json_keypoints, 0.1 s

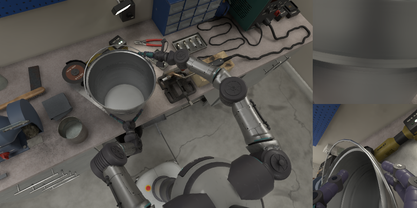R 586 -73 280, 71 60 -36, 19 -66 -72, 36, tips 0 -24 97, 8 23 97, -8 25 97. L 443 75 118, 96 -28 -9, -28 -96 0, 83, tips 0 69 83, 8 -71 81, -8 -69 84. Camera 165 173 947, 28 -26 -92, -47 -88 11
{"right": {"points": [500.2, -145.4, 324.0, 580.5, -54.8, 300.8, 591.1, -92.1, 260.0], "thumb": [0.0, -23.7, 96.6], "index": [7.6, 23.2, 96.9], "middle": [-7.6, 24.7, 97.2]}, "left": {"points": [328.5, 108.3, 128.7, 428.9, 25.4, 117.6, 457.7, 124.5, 118.1], "thumb": [0.0, 68.8, 83.1], "index": [7.6, -71.4, 81.5], "middle": [-7.6, -69.4, 83.6]}}

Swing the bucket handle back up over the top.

{"right": {"points": [498.5, -143.2, 343.1, 571.5, -48.6, 313.3, 587.6, -88.2, 278.3], "thumb": [0.0, -23.7, 95.6], "index": [7.6, 23.5, 96.9], "middle": [-7.6, 22.6, 97.1]}, "left": {"points": [329.2, 108.0, 128.7, 429.5, 25.1, 117.6, 458.4, 124.2, 118.1], "thumb": [0.0, 67.8, 83.9], "index": [7.6, -70.2, 82.6], "middle": [-7.6, -68.0, 84.8]}}
